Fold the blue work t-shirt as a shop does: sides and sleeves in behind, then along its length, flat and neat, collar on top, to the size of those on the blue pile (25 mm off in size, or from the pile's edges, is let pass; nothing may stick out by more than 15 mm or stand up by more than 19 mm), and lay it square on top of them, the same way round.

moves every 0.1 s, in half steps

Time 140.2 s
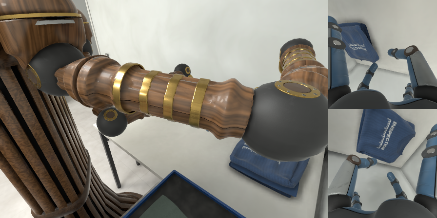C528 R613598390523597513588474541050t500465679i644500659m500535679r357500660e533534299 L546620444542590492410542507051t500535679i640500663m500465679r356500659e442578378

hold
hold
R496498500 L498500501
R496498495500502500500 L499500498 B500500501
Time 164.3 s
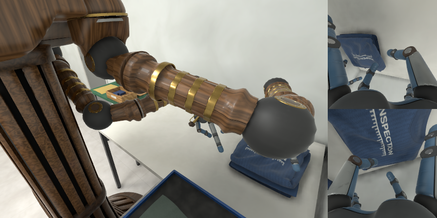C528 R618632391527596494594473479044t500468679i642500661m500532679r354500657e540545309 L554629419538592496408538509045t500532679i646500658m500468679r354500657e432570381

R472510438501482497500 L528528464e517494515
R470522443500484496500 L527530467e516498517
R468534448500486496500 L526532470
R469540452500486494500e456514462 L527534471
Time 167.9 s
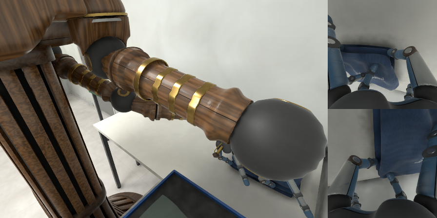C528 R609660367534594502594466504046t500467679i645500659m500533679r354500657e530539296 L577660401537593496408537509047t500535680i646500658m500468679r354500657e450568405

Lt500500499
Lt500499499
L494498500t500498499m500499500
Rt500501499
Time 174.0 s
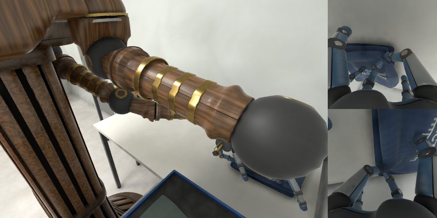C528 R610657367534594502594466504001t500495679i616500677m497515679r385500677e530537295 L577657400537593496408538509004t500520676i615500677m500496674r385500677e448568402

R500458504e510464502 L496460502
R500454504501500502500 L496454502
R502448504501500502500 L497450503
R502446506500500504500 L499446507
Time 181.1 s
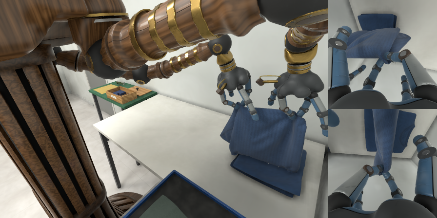C528 R614586383523597504595477519001t500495679i615500677m496515679r385500677e532490302 L577585413541591500409541497003t500520678i616500677m501498676r385500678e463557463

R483434531500484504500e506482515 L462436503497482503500t500488494m499515490
R482438534498480505500m504466476e507480517 L460438502496478502500t500486492m499518487
R479446537498478505500e510484520 L457444501496478502500t500484491m499521485
R475456539500478504500e512492519 L454456500495476504500t500482489m499524482
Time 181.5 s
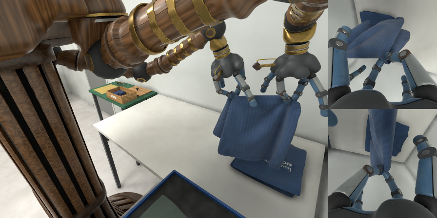C528 R611574390519598506593480531001t500495679i615500677m496515679r385500677e533484305 L570574413540592504410540484002t500520678i616500677m501498676r385500677e464555464

R475468539500476504500e515498520 L454468500495474504500t500480487m499527479
R473480539498474505500 L455482497495474504500
R471488540498474505500 L456492494493474505500
R468494542497470503500 L453494491494470507500
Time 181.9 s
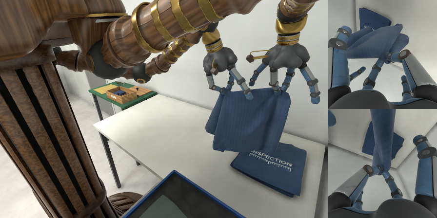C528 R605568400514599508585484550000t500495679i615500677m495515679r385500677e535483309 L559568413536593507415536463001t500519678i616500677m502498675r384500677e463557463

R461496542497468503500 L450494489492468508500e504490498
R457494542497466503500 L450496484492466508500e507464527
R453494543497464503500 L451496486492466508500e511446541
R451496542497464503500 L451496486490466508500e511444537
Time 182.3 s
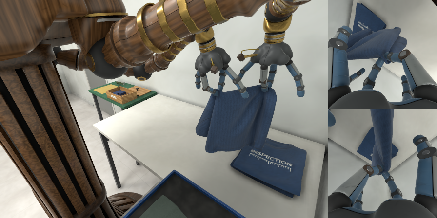C528 R596568409509599509569487571000t500495679i615500677m495514679r385500677e539484312 L549568411530595510426530440001t500519678i616500677m503499675r384500677e464553468

R450496541497466503500 L451496486489466509500e508452529
R449496539497466503500 L454496484489466509500e507458521
R446496538499468503500e516504522 L457498485489468509500e504466516
R448496537499470503500 L460498487490470508500e503474512
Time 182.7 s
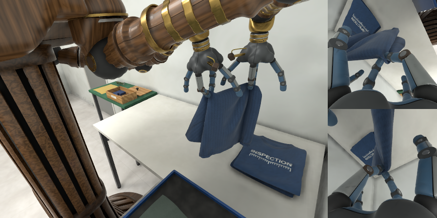C528 R585568418505600509548490587000t500495679i615500677m494514678r385500677e541484316 L539567408522597510442521421001t500519678i615500677m503499675r384500677e465545474

R449496534496472502500 L461498490492472506500e501480513
R450500532496474502500 L464500491492476506500e498490512
R452504531498476501500 L466504492492478506500e498496510
R452508526498476501500 L469508493493478505500e498492512
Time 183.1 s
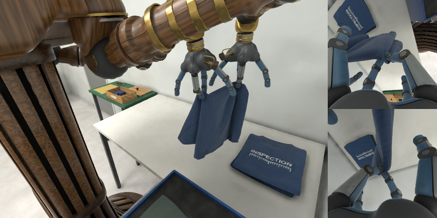C528 R575568426503600507530492595000t500495679i615500677m493514678r385500677e544484321 L532568406517598508458515410001t500519678i615500677m504499675r384500677e464542477

R452510525498478501500 L472510494493478505500e497492514
R454512524499480503500 L472512494493478503500e498488516
R455514523498480501500 L472514496494480502500e497486519
R457514522498482501500 L475514497495482504500e497490514
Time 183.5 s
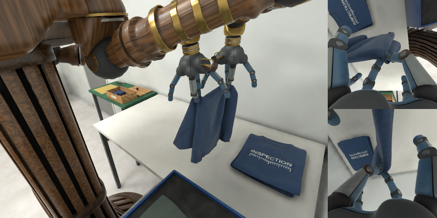C528 R565571431501600506514494599000t500495679i615500677m493514678r385500677e547485325 L526571405514599507474510404001t500519678i615500677m504499675r384500677e464540482

R459514521498484501500 L475516497495484504500e498498510
R460516519498484501500 L477516497495484504500t500484491i499500500m496520485r501500501e498498510
R461514516498484501500 L477514497496486502500e496502510
R465512515498486501500 L478514498496488502500t500482489m496523483e496502510
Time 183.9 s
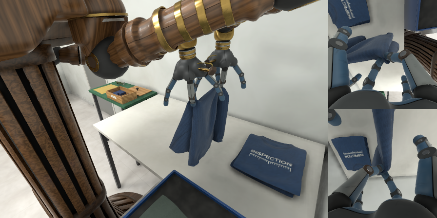C528 R557575435500600504501496600000t500495679i615500677m493514678r385500677e550487330 L522575404511599505485507401001t500520678i615500677m504499675r385500677e463540485

R467512514498488501500 L480514500497488503500e498496510
R477508507500492500500 L487508499t500487493i499500501m495515490r502500501e500494504
L493502499498498501500t500492495m495509494
R496498500 Lr501500500
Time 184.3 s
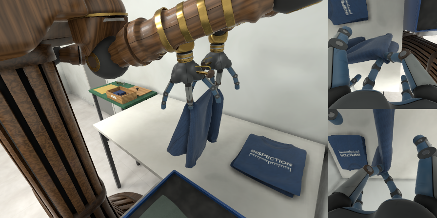C528 R553577437500600504495496600000t500495679i615500677m492514678r385500677e551488332 L519577404510599504491505401001t500520678i614500678m504499675r386500678e462539486

Li501500500r499500499
Li501500499
Lt500491496
Li501500499
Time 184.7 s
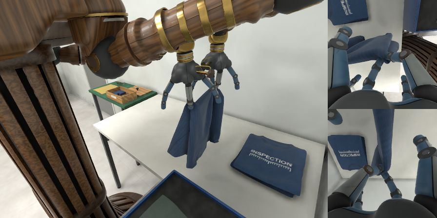C528 R553577437500600504495496600000t500495679i615500677m492514678r385500677e552488333 L519577404510599504491505401002t500520678i614500678m504499675r386500677e462540486

L498498501r499500500
Lt500491495
hold
hold
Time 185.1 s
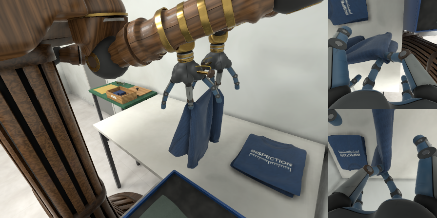C528 R553577437500600504495496600000t500495679i615500677m492514678r385500677e552488333 L520577404510599504491505401002t500520678i615500677m504498676r384500677e462540486

hold
hold
hold
hold
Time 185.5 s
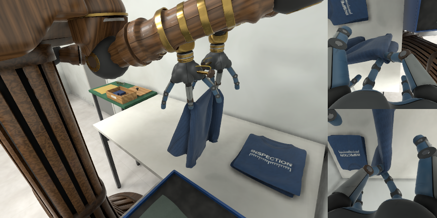C528 R553577437500600504495496600000t500495679i615500677m492514678r385500677e552488333 L520577404510599504491505401002t500520678i615500677m504498676r384500677e462540487

hold
hold
hold
hold
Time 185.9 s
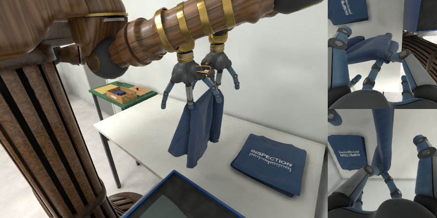C528 R553577437500600504495496600000t500495679i615500677m492514678r385500677e552488333 L520577404510599504491505401002t500520678i615500677m504498676r384500677e462540487

hold
hold
hold
hold
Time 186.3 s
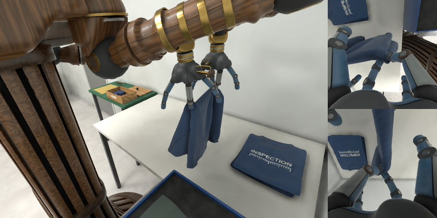C528 R553577437500600504495496600000t500495679i615500677m492514678r385500677e552488333 L520577404510599504491505401002t500520678i615500677m504498676r384500677e462540487

hold
hold
hold
hold
hold
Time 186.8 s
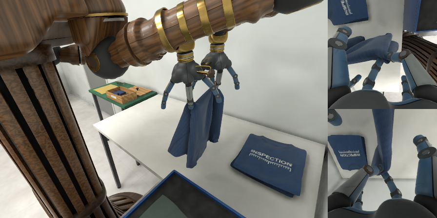C528 R553577437500600504495496600000t500495679i615500677m492514678r385500677e552488333 L520577404510599504491505401002t500520678i615500677m504498676r384500677e462540487

hold
hold
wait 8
R488508507 L487510505e498488512
R479520513 L479522513e493480529
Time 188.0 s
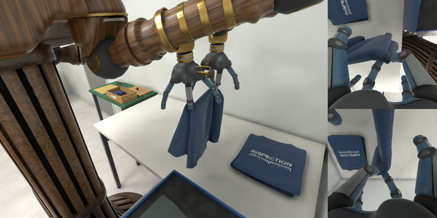C528 R553578438500600504495496600000t500495679i615500677m492514678r385500677e552488333 L519578404510599504491505401002t500520678i615500677m504498676r384500677e462539488

R474528520 L474528522t500490495m496512493e488482538
R471532525 L469532524499500503500t500487493m496515490e486484538
R466536527 L466536527t500485492m496518488e484474544
R465540530 L465540530497498503500t500483490m496521484e480486545
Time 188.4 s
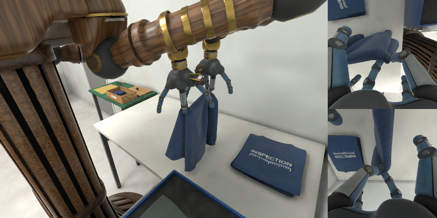C528 R548585442500600503495497600000t500495679i615500677m492514678r385500677e555492340 L514585409509599505491505401001t500520678i615500677m504499676r384500677e458534497

R460542534 L461542536t500481489m496524482e474514546
R457542537500500500500 L458544539497500503500t500482489m496522483e470534543
R454544541497500499500 L454546541t500488493i498500501m496514490r502500501e467538544
R452546546 L451548544500500504500t500491495m496510494e465536545
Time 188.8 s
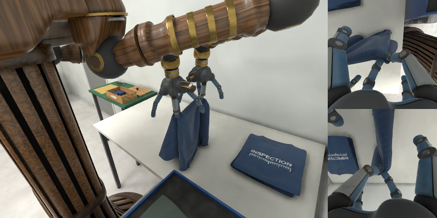C528 R538596451500600502495498600000t500495679i615500677m492514678r385500677e560497352 L505596418507600503491504400001t500520678i615500677m504499675r385500677e452539508

R449548549498500501500 L450550547500500504500i499500500r501500500e461532547
R447550548498500501500 L448550548i501500500
R447552548 L447552548499500503500r499500499
R445552549499500498500 L445554549498500505500
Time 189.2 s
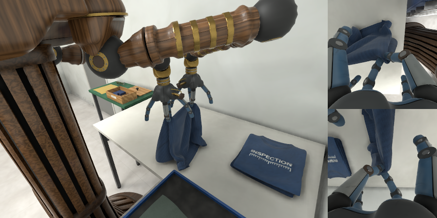C528 R529606461500600501495499600000t500495679i615500677m492513678r385500677e564505370 L496606428506600502491503400002t500520678i615500677m504498676r386500677e442547519

R445554549e503542585 L445556551e444534547
R445556551500500500500e499544585 L445556551499500503500e441530546
R445556551e496550580 L447558550499500503500t500489494m496512492e439530545
R447556548e491552577 L447558548499500503500t500490495m496511493e435532542
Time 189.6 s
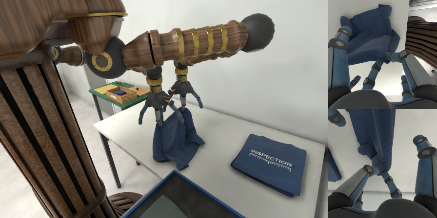C528 R516621474500600500495500600000t500495679i615500677m492513678r385500677e564515389 L483621441503600501491501400002t500520678i615500677m504499676r385500677e429554530

R447556548e488554574 L447558548500500504500t500489494m496512492e429546536
R448558548e483554574 L448558548t500487493m496515490e426550531
R450558547e480552571 L450558547499500503500t500489494m496512492e428536530
R451556544e478550566 L450556547t500487493m496515490e431524531
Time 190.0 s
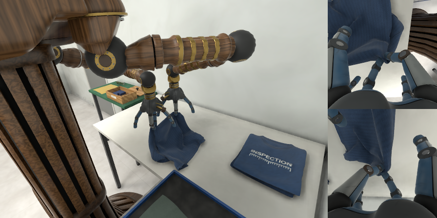C528 R506634485500600499495501600000t500495679i615500677m492513678r385500677e561526406 L472634452501600500491500400002t500520678i615500677m504499676r385500677e413563537

R453554543 L453556543t500485491m496518487e435520527
R456552540 L456554540t500486492m496517488e438516524
R459550537 L459552537t500485491m496518487e441512520
R461550536 L461550536t500483490m496521485e444512517
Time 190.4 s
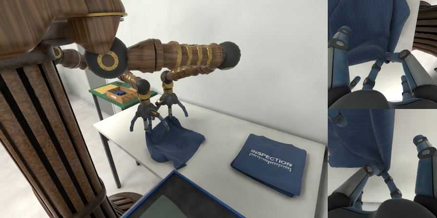C528 R497645493500600499495501600000t500495679i615500677m492513678r385500677e555536418 L464645460501600500491500400001t500520678i615500677m504499676r385500677e399567543

R464548533 L464548533t500480488m496524482e450510515
R467544529 L467546529t500478487m496527479
R470540526 L470542526m496526479
R472538522 L472538522t500483490i499500500m496520485r501500501
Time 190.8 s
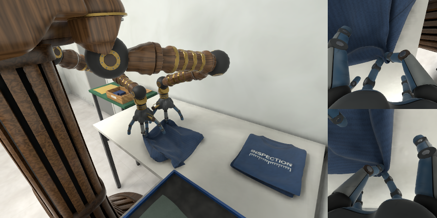C528 R490656500500600499495501600000t500495679i615500677m492513678r385500677e550544427 L457656467501600500491500400001t500520678i615500677m504499675r385500677e389570545

R478532520 L478532520t500486492m496516489
R483526516 L483526516t500491495i499500500m496510494
R490514508 L490514508
Lt500490495i501500500
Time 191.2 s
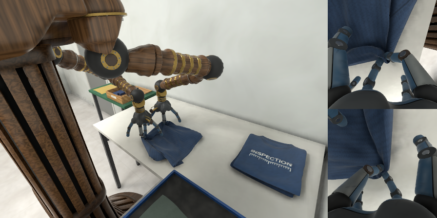C528 R486663505500600500495500600000t500495679i615500677m492513678r385500677e546549431 L452663472501600500491500400002t500520679i614500678m504499676r386500678e383571546

Lm496511493r499500499
L499498498501500502500
hold
hold
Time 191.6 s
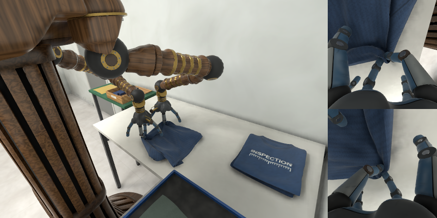C528 R486663505500600500495500600000t500495679i615500677m492513678r385500677e546549431 L452663472500600500491500400002t500520679i615500678m504499676r385500677e384571546

R497498499
hold
L499500498
L500500496
Le503496501
hold
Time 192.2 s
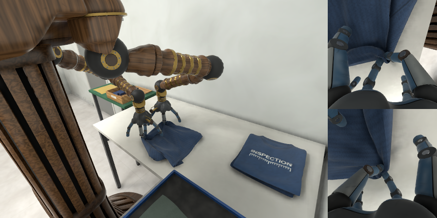C528 R486663505500600500495500600000t500495679i615500677m492513678r385500677e546549431 L453663471500600500491500400002t500520679i615500678m504499676r385500677e384571546

hold
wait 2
Rt500522484i501500500m508469478r498500500 Lt500490495i502500499m496510494r498500500
Rt500508492i511500495m508483488r490500496 Lt500497497i511500494m496498498r489500495
Rt500487499i520500489m508505497r481500490 Lt500506499i521500487m496480502r478500488
